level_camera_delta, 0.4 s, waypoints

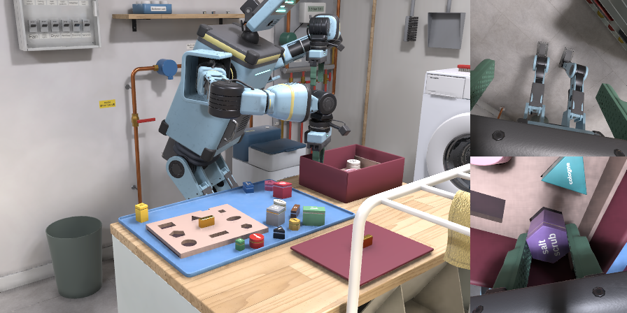R 263 474 1473, 0 100 0, -42 0 -91, 37. L 324 264 1936, 0 100 0, -39 0 -92, 110. Base. Camera 535, 0 29 96, 100 0 0

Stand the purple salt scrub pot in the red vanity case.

R501510500499500501494 L500500500
